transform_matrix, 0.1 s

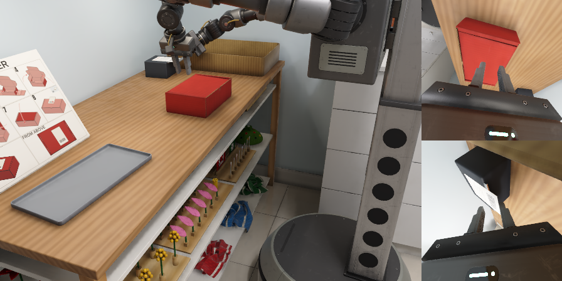R 824 -289 853, 62 60 -51, -58 -9 -81, 33. L 574 93 914, 2 -34 -94, 100 5 0, 28. Base. Camera -91 1227 1283, 40 -80 -44, -90 -44 -1
right matrix: 0.527 -0.582 0.619 0.824 -0.797 -0.086 0.598 -0.289 -0.295 -0.808 -0.510 0.853; gripper: 0.033
left matrix: -0.044 0.999 0.018 0.574 0.939 0.048 -0.342 0.093 -0.342 0.001 -0.940 0.914; gripper: 0.028
base: 0.000 0.000 0.000

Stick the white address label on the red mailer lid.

right matrix: 0.527 -0.582 0.619 0.824 -0.797 -0.086 0.598 -0.289 -0.294 -0.809 -0.509 0.853; gripper: 0.000
left matrix: -0.045 0.999 0.018 0.574 0.939 0.048 -0.342 0.093 -0.342 0.001 -0.940 0.914
